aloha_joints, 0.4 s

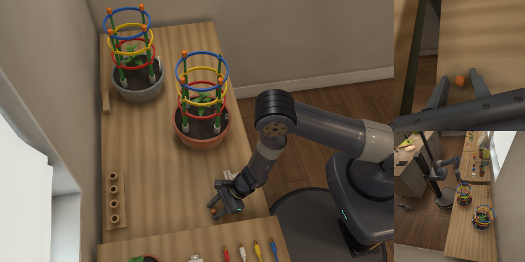R joints 16 77 97 148 33 5, 539 -67 17, 61 13 -78, 21 -98 0, 40. Torso joints 582. Base. Camera 667 379 1213, -9 -55 -83, -98 18 -1
[0.274, 1.341, 1.690, 2.584, 0.581, 0.093, 0.36, 0.582, 0.000, 0.000, 0.000]

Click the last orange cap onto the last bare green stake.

[0.276, 1.340, 1.690, 2.581, 0.579, 0.095, 0.00, 0.582, 0.000, 0.000, 0.000]
